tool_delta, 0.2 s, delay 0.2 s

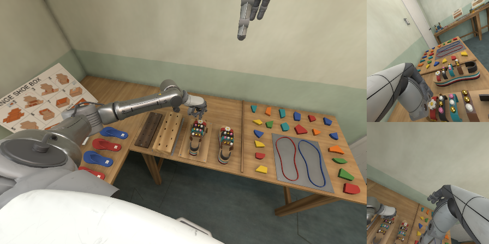R 138 140 398, 0 100 0, 41 0 91, 104, tips 9 -10 133, 25 112 135, 7 113 135, -11 113 131. L 86 628 522, 19 98 -5, -96 17 -21, 0, tips 22 -47 87, 19 -49 134, 7 -47 80, -11 -44 71. Base. Head 24 52. Camera 763, 0 79 62, 100 0 0

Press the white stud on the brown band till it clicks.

R500500500 L534516501503493466500t500500500i499498501m500500499r500500500
